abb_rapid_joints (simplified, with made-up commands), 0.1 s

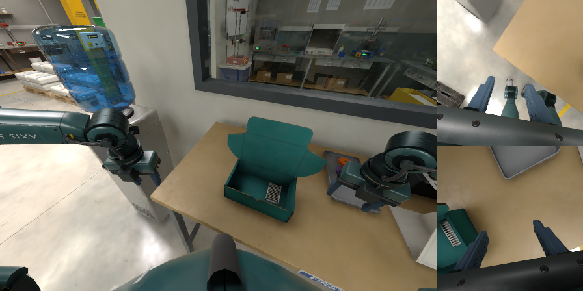R joints 111 85 -116 131 -101 84 -99, 346 -360 141, 13 -10 -99, -58 -81 0, 74. L joints 120 57 -123 129 -90 72 -111, 375 223 162, 14 1 -99, 0 -100 -1, 50. Torso joints 448. Base. Head 2 40. Camera 114 2 526, 77 2 -64, 3 -100 0
T_ROB_R: MoveAbsJ [111.5,85.4,-115.8,130.5,-100.9,84.1,-98.9], v10, fine, tool0;
T_ROB_R: g_MoveTo 74.1;
T_ROB_L: MoveAbsJ [120.4,56.8,-123.5,129.5,-89.7,71.7,-110.8], v10, fine, tool0;
T_ROB_L: g_MoveTo 49.9;
Set_torso [448.0];
Set_base [0.0,0.0,0.0];
Set_head [1.6,40.0];

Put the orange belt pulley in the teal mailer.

T_ROB_R: MoveAbsJ [111.5,85.6,-115.8,130.6,-101.0,84.0,-98.9], v200, fine, tool0;
T_ROB_L: MoveAbsJ [120.4,56.7,-123.4,129.4,-89.7,71.8,-110.8], v200, fine, tool0;
Set_base [-2.0,-7.5,4.4];
Set_head [1.6,39.9];
